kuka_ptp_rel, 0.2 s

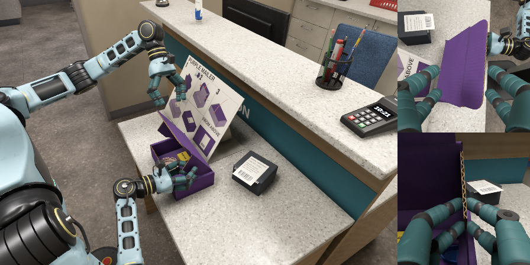R joints 10 27 -58 122 -58 -78 168, 483 -118 107, 97 -21 -11, -21 -98 -3, 0, tips 19 -6 131, 19 8 130, -19 9 131, -19 -5 131. L joints 80 22 -48 71 99 -102 49, 526 46 289, -14 -58 -80, -99 8 11, 62, tips 18 39 131, 19 -39 131, -19 -39 131, -19 39 131. Torso joints 614. Base. Camera 153 -554 746, 48 59 -65, 77 -64 0

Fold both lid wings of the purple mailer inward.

L: PTP_REL {A1 1.49, A2 -7.24, A3 0.50, A4 -10.01, A5 0.47, A6 1.70, A7 -5.64}
L: GRIP(62.0)
